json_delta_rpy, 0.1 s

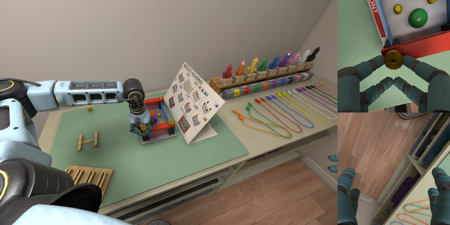R 431 -339 274, 0 0 -100, 24 97 0, 112, tips 19 -66 131, 19 66 131, -19 66 131, -19 -66 131. L 400 304 117, 1 -1 -100, 45 -89 1, 23, tips 19 19 131, 19 -20 131, -19 -8 127, -19 7 127. Base. Head 27 45. Camera 125 37 604, 63 32 -71, 45 -89 0

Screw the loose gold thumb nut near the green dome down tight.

{"left": {"position": {"x": -0.1, "y": 3.6, "z": -0.1}, "rotation": {"roll": -0.1, "pitch": 0.4, "yaw": -11.8}, "grip": 0.07, "thumb": {"thumb_x": 0.0, "thumb_y": 0.8, "thumb_z": 1.0}, "index": {"index_x": 0.0, "index_y": -1.8, "index_z": 1.0}}}
